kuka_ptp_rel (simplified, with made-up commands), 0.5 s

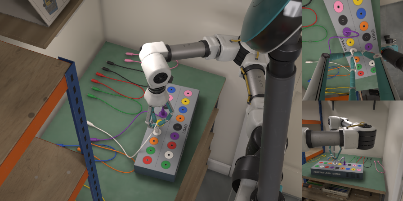R joints 100 71 -80 113 -85 101 84, 454 -298 112, 0 0 -100, -75 66 0, 10, tips 0 -12 199, 10 5 198, -10 6 199. Torso joints 241. Base. Camera 89 587 1486, 24 -56 -79, -92 -39 -1

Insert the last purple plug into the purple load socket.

PTP_REL {A1 4.11, A2 -12.48, A3 3.15, A4 -11.96, A5 -1.50, A6 4.17, A7 -9.98}
GRIP(26.7)
SET_thumb({thumb_x 0.0, thumb_y -0.8, thumb_z 0.2})
SET_index({index_x 0.1, index_y 0.2, index_z 0.4})
SET_middle({middle_x -1.5, middle_y 0.4, middle_z -0.1})
SET_base({forward 0.4, left -0.1, turn_left 0.01})
